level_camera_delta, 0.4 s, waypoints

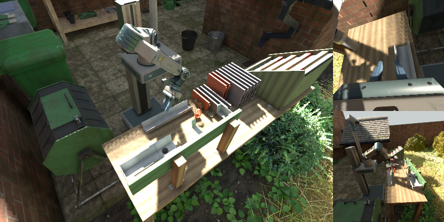R -3 792 715, -43 74 -52, -56 23 80, 31. Base. Camera 965, 1 75 66, 100 -1 0

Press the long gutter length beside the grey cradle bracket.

R539566624501501500500 B500500500
